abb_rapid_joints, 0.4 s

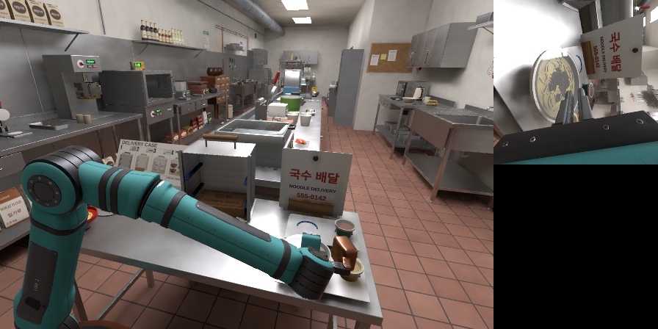R joints 93 18 97 70 73 -20, 214 -784 128, 89 -19 -42, 41 -9 91, 10. Base. Camera -412 -630 634, 93 5 -36, 6 -100 1
MoveAbsJ [93.5,17.6,97.1,70.1,72.5,-19.6], vmax, fine, tool0;
g_MoveTo 9.7;
Set_base [0.0,0.0,0.0];

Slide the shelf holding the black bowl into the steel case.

MoveAbsJ [100.3,22.5,99.2,80.8,82.2,-30.8], vmax, fine, tool0;
g_MoveTo 14.0;
Set_base [0.0,-0.1,0.0];
